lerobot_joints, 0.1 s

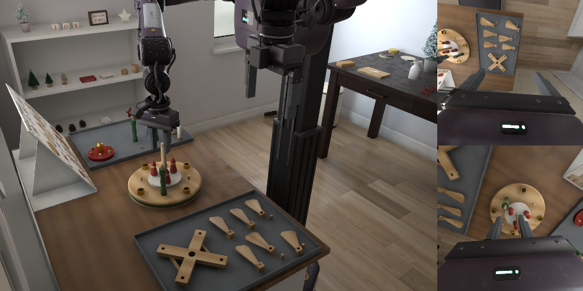R joints 86 4 -108 74 -71 1 -49, 485 27 187, 1 0 -100, 51 -86 0, 36. L joints -8 133 7 111 -69 38 124, 414 400 454, 0 0 -100, 0 100 0, 110. Torso joints 908. Base. Camera 884 911 747, -49 -71 -50, -83 56 2
{"right_j1.pos": 86.3, "right_j2.pos": 3.8, "right_j3.pos": -108.2, "right_j4.pos": 74.5, "right_j5.pos": -70.7, "right_j6.pos": 0.8, "right_j7.pos": -49.1, "right_grip.pos": 32, "left_j1.pos": -7.7, "left_j2.pos": 133.3, "left_j3.pos": 7.2, "left_j4.pos": 110.8, "left_j5.pos": -68.9, "left_j6.pos": 38.3, "left_j7.pos": 124.1, "left_grip.pos": 100, "t1.pos": 908.4, "forward.pos": 0.0, "left.pos": 0.0, "turn_left.pos": 0.0}

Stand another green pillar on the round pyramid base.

{"right_j1.pos": 88.8, "right_j2.pos": 12.6, "right_j3.pos": -109.2, "right_j4.pos": 85.9, "right_j5.pos": -70.4, "right_j6.pos": 0.0, "right_j7.pos": -47.4, "right_grip.pos": 32, "left_j1.pos": -7.9, "left_j2.pos": 133.2, "left_j3.pos": 7.2, "left_j4.pos": 110.9, "left_j5.pos": -68.7, "left_j6.pos": 38.0, "left_j7.pos": 124.3, "left_grip.pos": 100, "t1.pos": 909.9, "forward.pos": 0.1, "left.pos": 0.0, "turn_left.pos": 0.0}
